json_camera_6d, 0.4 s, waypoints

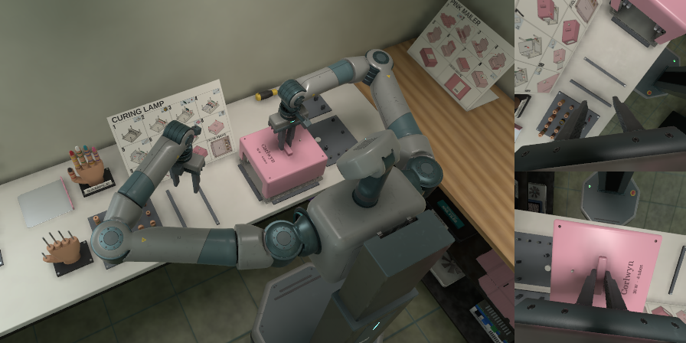R 99 -96 1658, -4 57 82, -89 36 -29, 20. L -231 45 1510, -4 57 82, 94 30 -16, 60. Base. Camera 1464, 4 -57 -82
{"right": {"position": [0.099, -0.096, 1.658], "rotation": [0.463, 0.738, -0.492, -0.886, 0.361, -0.292], "gripper": 0.020}, "left": {"position": [-0.231, 0.045, 1.510], "rotation": [0.340, -0.766, 0.545, 0.940, 0.301, -0.163], "gripper": 0.060}, "base": [0.000, 0.000, 0.000]}

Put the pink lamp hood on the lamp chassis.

{"right": {"position": [0.099, -0.091, 1.667], "rotation": [0.462, 0.742, -0.486, -0.886, 0.360, -0.293], "gripper": 0.000}, "left": {"position": [-0.231, 0.045, 1.510], "rotation": [0.340, -0.766, 0.545, 0.940, 0.301, -0.163], "gripper": 0.060}, "base": [0.000, 0.000, 0.000]}
